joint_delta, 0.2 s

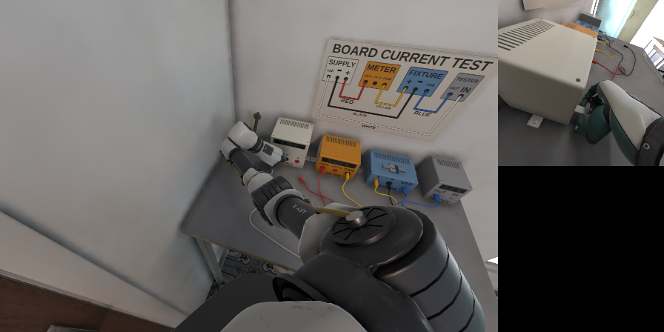R joints 37 17 43 -25 -99 147, 449 -526 27, 16 -33 -93, -89 -46 1, 5, tips 15 33 106, 18 61 109, 7 45 63, -10 43 56, -22 42 51. Torso joints 435. Base. Head -40 49. Camera 52 -54 685, 50 -42 -75, -64 -77 0

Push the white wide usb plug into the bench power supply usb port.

R494499514500491497510t501492502i499508499m500499505r500499503l500499503 B500500500
